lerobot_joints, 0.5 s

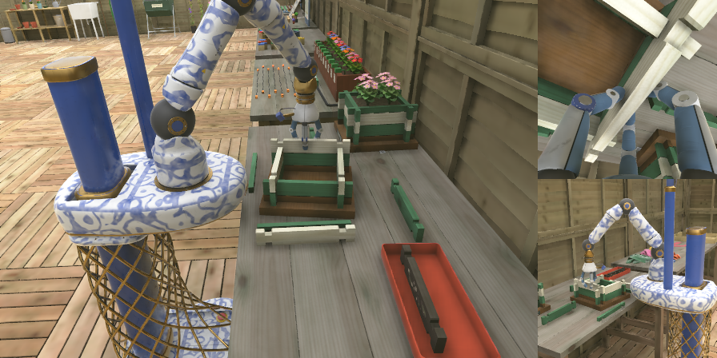R joints -24 30 13 110 -9 41 -39, 420 245 129, 0 1 -100, 15 99 1, 28, tips 0 -12 147, 22 16 147, -22 16 147. Torso joints 588. Base. Camera 321 -915 661, -2 87 -49, 100 0 -5
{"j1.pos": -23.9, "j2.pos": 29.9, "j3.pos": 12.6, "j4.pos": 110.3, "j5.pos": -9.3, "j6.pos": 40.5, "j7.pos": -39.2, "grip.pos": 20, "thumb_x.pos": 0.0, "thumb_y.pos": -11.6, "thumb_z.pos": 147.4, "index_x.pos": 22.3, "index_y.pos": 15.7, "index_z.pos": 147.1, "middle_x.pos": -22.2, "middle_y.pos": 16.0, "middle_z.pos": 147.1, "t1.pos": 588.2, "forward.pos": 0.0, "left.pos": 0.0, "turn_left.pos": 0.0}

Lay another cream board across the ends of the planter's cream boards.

{"j1.pos": -24.0, "j2.pos": 30.0, "j3.pos": 12.6, "j4.pos": 110.3, "j5.pos": -9.3, "j6.pos": 40.4, "j7.pos": -39.2, "grip.pos": 30, "thumb_x.pos": 0.0, "thumb_y.pos": -18.7, "thumb_z.pos": 145.4, "index_x.pos": 29.7, "index_y.pos": 19.9, "index_z.pos": 147.0, "middle_x.pos": -30.3, "middle_y.pos": 20.4, "middle_z.pos": 147.0, "t1.pos": 588.2, "forward.pos": -0.1, "left.pos": 0.0, "turn_left.pos": 0.0}
